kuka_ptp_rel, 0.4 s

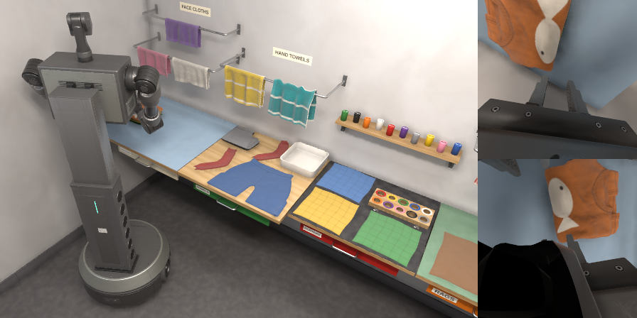R joints 23 -6 -47 86 24 -85 -45, 550 21 906, 44 9 -90, 85 -38 37, 34. L joints 26 4 -18 88 -55 -87 -39, 588 142 906, 42 3 -91, -85 37 -38, 34. Torso joints 880. Base. Camera -1485 -797 2112, 80 5 -60, 9 -100 3

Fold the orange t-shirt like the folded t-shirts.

R: PTP_REL {A1 -0.05, A2 -0.77, A3 1.59, A4 -1.44, A5 -0.70, A6 0.81, A7 -0.82}
L: PTP_REL {A1 1.03, A2 0.48, A3 -1.28, A4 -1.80, A5 0.88, A6 1.13, A7 0.22}
SET_base({forward 40.6, left -0.6, turn_left -1.86})
